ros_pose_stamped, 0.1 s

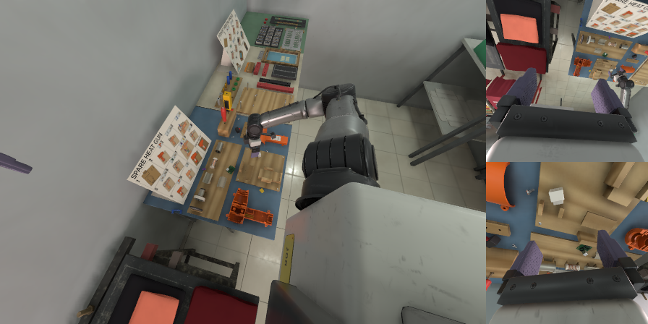R 253 -529 972, 2 9 -100, -50 86 7, 94. L 505 -21 1522, 0 0 -100, 0 -100 0, 94. Base. Head -75 63. Camera 176 -61 1717, 12 -44 -89, -97 -26 0
right_pose: {position: {x: 0.2527, y: -0.5286, z: 0.9719}, orientation: {x: -0.257, y: 0.965, z: 0.041, w: 0.023}}
right_gripper: {position: 0.0940}
left_pose: {position: {x: 0.5054, y: -0.0209, z: 1.5215}, orientation: {x: 1.000, y: 0.000, z: 0.000, w: 0.000}}
left_gripper: {position: 0.0940}
base: {forward: 0.0000, left: 0.0000, turn_left: 0.000}
head: {pan: -1.309, tilt: 1.096}

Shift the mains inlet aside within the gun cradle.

right_pose: {position: {x: 0.2361, y: -0.5386, z: 0.9642}, orientation: {x: -0.249, y: 0.968, z: 0.028, w: 0.014}}
left_pose: {position: {x: 0.5055, y: -0.0209, z: 1.5211}, orientation: {x: 1.000, y: 0.000, z: 0.000, w: 0.000}}
base: {forward: -0.0001, left: 0.0000, turn_left: 0.000}
head: {pan: -1.306, tilt: 1.095}
